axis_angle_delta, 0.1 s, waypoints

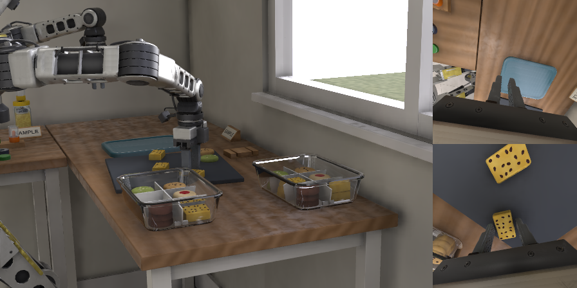R 473 -250 813, 0 1 -100, 78 62 0, 47. L 421 272 983, 0 0 -100, 99 -15 0, 15. Base. Camera -290 -1747 1268, 48 85 -22, 87 -49 -3

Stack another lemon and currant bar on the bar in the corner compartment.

right position: 0.0 -0.1 0.0; rotation: -0.67 -0.74 -0.01 0.1; gripper: 4.3
left position: -0.1 -0.1 -0.1
base: 0.0 0.0 0.0
